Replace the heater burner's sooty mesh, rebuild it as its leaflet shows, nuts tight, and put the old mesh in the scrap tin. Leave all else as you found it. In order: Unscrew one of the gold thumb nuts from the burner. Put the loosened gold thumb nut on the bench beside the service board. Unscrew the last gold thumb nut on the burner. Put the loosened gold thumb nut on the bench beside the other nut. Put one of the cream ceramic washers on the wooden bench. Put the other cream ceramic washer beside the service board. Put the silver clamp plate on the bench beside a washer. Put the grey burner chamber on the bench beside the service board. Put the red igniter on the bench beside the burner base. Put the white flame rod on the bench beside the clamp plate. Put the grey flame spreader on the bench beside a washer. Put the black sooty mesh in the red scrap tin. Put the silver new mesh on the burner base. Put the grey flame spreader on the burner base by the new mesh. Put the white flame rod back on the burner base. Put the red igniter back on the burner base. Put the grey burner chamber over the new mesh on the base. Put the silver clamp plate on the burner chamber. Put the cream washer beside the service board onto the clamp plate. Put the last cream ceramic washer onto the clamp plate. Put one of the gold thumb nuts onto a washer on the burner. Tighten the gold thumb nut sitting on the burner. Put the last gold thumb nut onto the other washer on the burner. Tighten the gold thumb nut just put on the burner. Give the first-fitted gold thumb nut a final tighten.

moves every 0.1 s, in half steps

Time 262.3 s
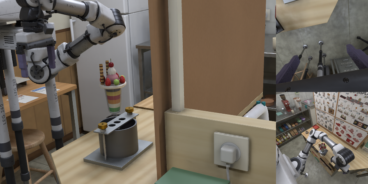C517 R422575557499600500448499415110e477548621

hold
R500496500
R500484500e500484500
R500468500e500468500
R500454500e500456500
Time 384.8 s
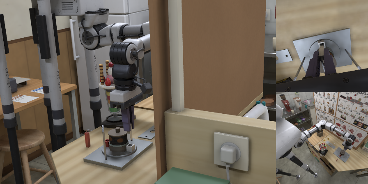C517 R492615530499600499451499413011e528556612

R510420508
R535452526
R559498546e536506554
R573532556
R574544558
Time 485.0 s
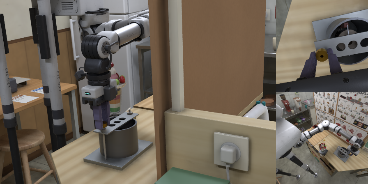C517 R473609519498600499558501582026e515547599

R500506502500618500500
R500506502500618500500
R500506502500618500500
R500506502500618500500
R500506502502618500500
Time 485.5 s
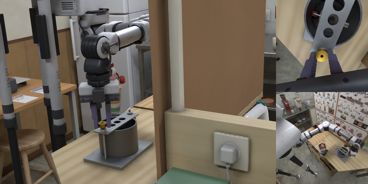C517 R473609519499600499600501491026e515550599

R500506502502618500500
R500506502500618500500
R500506502500618500500
R502506502500618500500
R502506502500616500500
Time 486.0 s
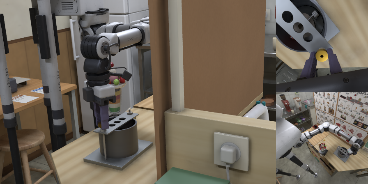C517 R473609519499600499542500409026e516553599

R502506502500616500500
R502506502500618500500
R502506502500618500500e502516498
R502506502500618500500
R502506500500618500500
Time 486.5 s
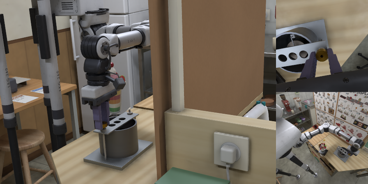C517 R473609519499600499443499418026e516556599

R502506500500618500500
R502506500500618500500
R502506500500618500500
R500506500500610500510
R500506500500570500507
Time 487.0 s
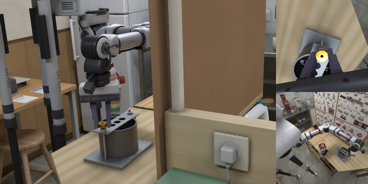C517 R473609520499600499400499506026e516557599

R500506500500528500500
R500504500500506500500
R500500500500494500500
R500500500500454500500
R500500500500412500500
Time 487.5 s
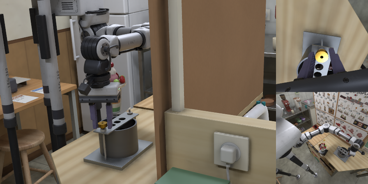C517 R473610520499600500400499506033e516557599

R500500500500388500500
R500500500500384500500
R502500500500384500500e500498500
R502500500500384500500
R500500500500384500500
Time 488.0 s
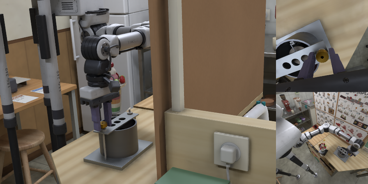C517 R473610519499600500443499418033e516556599

R500500500500384500500
R498500500500384500500
R500500500500382500500
R500500500500384500500
R500500500500384500500
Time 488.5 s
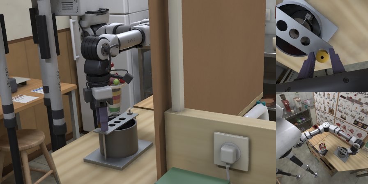C517 R473610519499600500533500405033e516554599

R500500500500384500500
R500500500500382500500
R500500500500384500500
R500500500500384500500
R500498500500384498500
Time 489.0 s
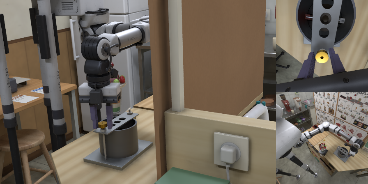C517 R473610519498600500600502491033e515551599

R500500500500384498500
R500500500500384500500
R500500500500384500500
R502500500500384500500
R500500500500384500500
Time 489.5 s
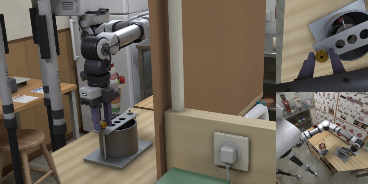C517 R473610519499600500558501581033e514547599

R500500500500382500500e498490502
R500500500500382498500
R500500500500384500500
R498498500500392500467
R500500500500428500500
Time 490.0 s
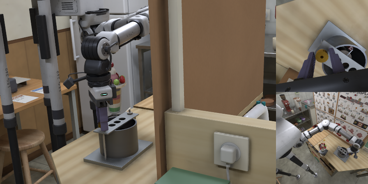C517 R473610519499600500469500595033e513543600

R500500500500470500500
R500500500500494500500
hold
hold
R500500500500500500500
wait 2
R500500500500546500500
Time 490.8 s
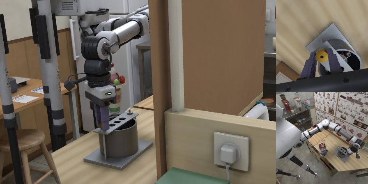C517 R473610519499600500448500586026e513543600

R500500500500592500500
R500500500500614500500
R500500500500616500500
R500500502500618500500
R500500502500618500500
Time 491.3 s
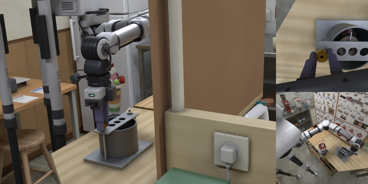C517 R473610519499600499539501592026e514546599

R500500502500616500500
R500500502500616500500
R500500502502616500500
R500500502502618500500
R500500502500618500500
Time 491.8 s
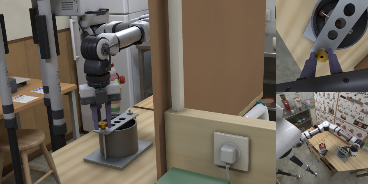C517 R473610519499600499599501513026e515550599

R500500502500616500500
R500500502502616500500
R500500502502616500500
R500500502502618500500
R500500502500618500500
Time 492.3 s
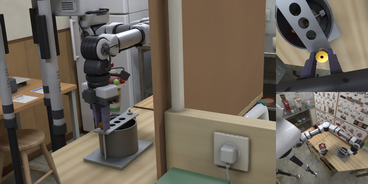C517 R473610519499600499561500420026e516553599

R500500502500616500500
R500500502502616500500
R500500502502616500500
R502500502500618500500
R502500502502618500500
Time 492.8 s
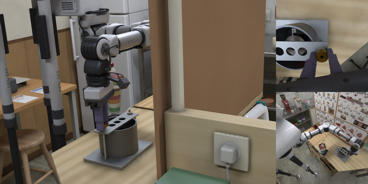C517 R473610519499600499461499408026e516555599

R500500500502616500500e500516498
R500500500500616500500
R500500500500616500500
R500500500500616500500
R500500500500610500510
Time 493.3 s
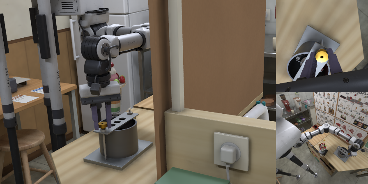C517 R473610519499600499401498487026e516558599

R500500500500572500507
hold
R500500500500504500500
R500500500500492500500
R500500500500454500500
